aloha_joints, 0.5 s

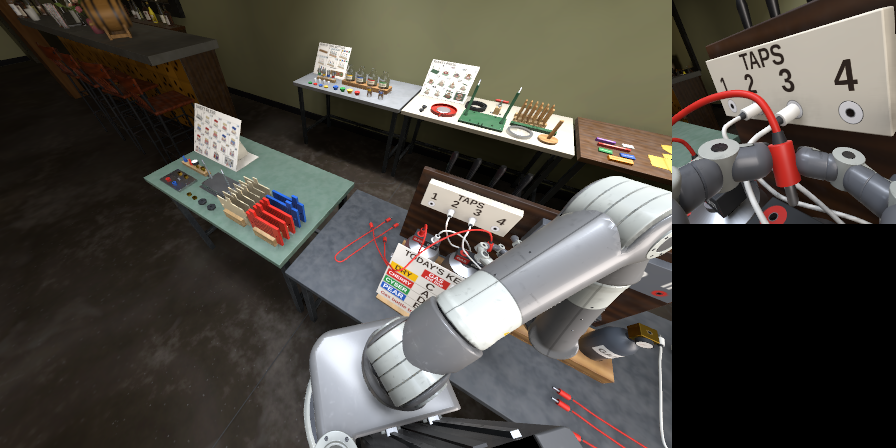R joints 72 48 -21 124 51 132 -108, 327 -427 1061, 100 -4 1, -4 -95 -30, 13, tips 0 -19 157, 30 98 175, 0 17 159, -30 102 174. Torso joints 805. Base. Camera 15 141 1669, 62 -12 -77, -19 -98 0
[1.260, 0.831, -0.360, 2.164, 0.889, 2.296, -1.888, 0.09, 0.000, -0.019, 0.157, 0.030, 0.098, 0.175, 0.000, 0.017, 0.159, -0.030, 0.102, 0.174, 0.805, 0.000, 0.000, 0.000]

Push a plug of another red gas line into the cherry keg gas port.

[1.440, 0.971, -0.162, 2.053, 0.746, 2.417, -2.003, 0.00, 0.000, -0.011, 0.153, 0.030, 0.094, 0.176, 0.000, 0.005, 0.153, -0.030, 0.107, 0.171, 0.805, 0.000, 0.000, 0.000]
